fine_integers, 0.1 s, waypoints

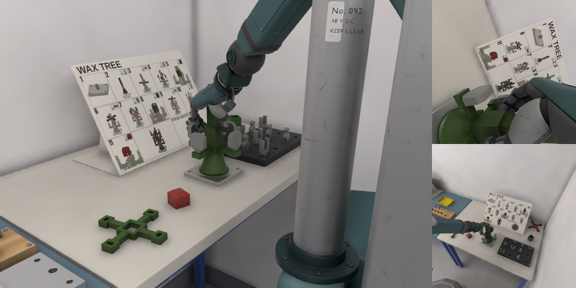R 385 539 925, 42 1 -91, 3 100 3, 44, tips 15 18 124, 21 76 126, 4 77 125. Base. Camera -439 99 1220, 83 44 -34, 46 -89 1
38458,53878,92474,531,27035,304,4378,1516,1776,12413,2104,7639,12556,379,7670,12538,0,0,0

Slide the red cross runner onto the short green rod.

38451,53871,93060,520,27043,319,4351,1443,1875,12419,2100,7718,12558,383,7679,12534,-1,0,0
